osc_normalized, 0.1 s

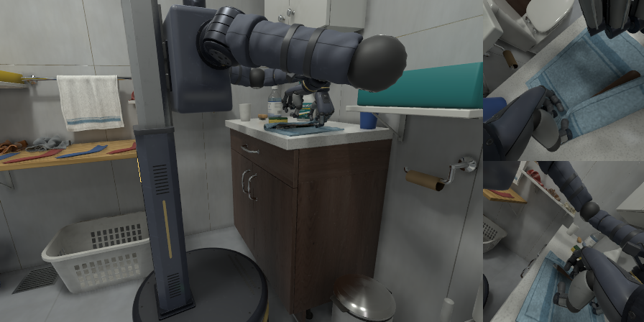R 369 -57 928, 2 34 -94, 5 94 34, 14, tips 18 27 106, 17 68 108, 6 43 74, -10 41 66, -22 39 59. L 538 4 880, 3 58 -81, 4 81 58, 7, tips 18 -31 107, 18 -63 108, 7 -44 74, -10 -41 65, -22 -40 59. Base. Camera -173 -810 1000, 40 88 -26, 91 -42 -3

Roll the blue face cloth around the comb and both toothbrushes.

[0.000, 0.000, 0.000, 0.000, 0.000, 0.000, 0.72, 0.000, 0.000, 0.000, 0.000, 0.000, 0.000, 0.000, 0.000, 0.000, 0.000, 0.000, 0.000, 0.000, 0.000, 0.000, -0.001, -0.007, 0.017, 0.000, 0.000, 0.000, 0.86, 0.000, 0.000, 0.000, 0.000, 0.000, 0.000, 0.000, 0.000, 0.000, 0.000, 0.000, 0.000, 0.000, 0.000, 0.000, 0.000, 0.000, 0.000]
